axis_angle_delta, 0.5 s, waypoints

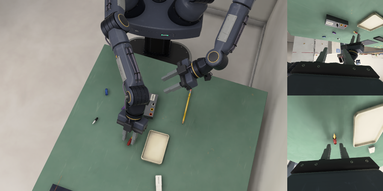R 758 -7 886, 42 -9 -90, 31 95 5, 28. L 555 107 1011, 28 -77 -57, 96 28 9, 50. Camera 1280 125 2250, -47 -7 -88, -16 99 1

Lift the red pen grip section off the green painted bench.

right position: 0.1 0.0 -1.9; rotation: -0.10 -1.00 -0.01 0.4; gripper: 2.1
left position: 0.0 0.0 0.0
